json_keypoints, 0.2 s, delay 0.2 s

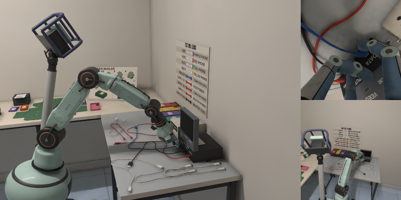R 598 -132 28, 43 0 -90, 90 0 43, 37, tips 0 29 103, 22 12 146, -22 12 147. Base. Camera 171 -1407 710, 22 93 -30, 97 -24 -2
{"arm": {"points": [546.4, -132.7, 136.0, 572.4, -132.1, 15.4, 623.6, -132.2, 39.9], "thumb": [0.0, 28.9, 102.5], "index": [22.0, 11.8, 146.1], "middle": [-22.0, 12.4, 146.9]}, "base": [0.0, 0.0, 0.000]}

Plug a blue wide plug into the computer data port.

{"arm": {"points": [546.2, -133.0, 135.9, 577.8, -132.5, 18.1, 617.7, -132.5, 37.0], "thumb": [0.0, 28.8, 102.6], "index": [14.0, 7.8, 147.1], "middle": [-12.8, 7.3, 147.0]}, "base": [0.1, 0.0, 0.000]}
